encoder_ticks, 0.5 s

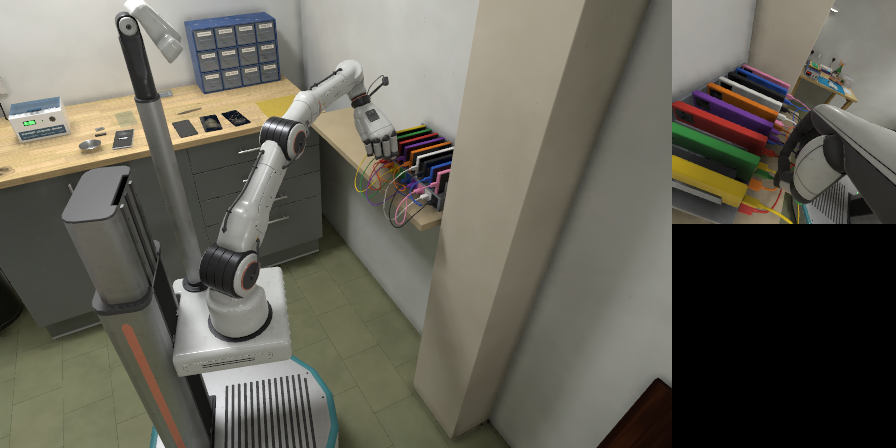R joints -54 46 46 -85 132 83, 577 442 982, 23 3 -97, 22 -98 2, 0, tips 24 58 155, 26 75 158, 9 62 100, -14 57 90, -30 56 80. Torso joints 392. Base. Camera 183 -823 1728, 13 78 -61, 98 -18 -1
1436,2567,2570,1078,3546,2994,0,24,58,155,26,75,158,9,62,100,-14,57,90,-30,56,80,392,0,0,2048

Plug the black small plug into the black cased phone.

1446,2620,2467,1013,3645,2870,1,25,67,151,28,65,152,10,62,92,-15,58,82,-30,58,74,392,0,0,2048
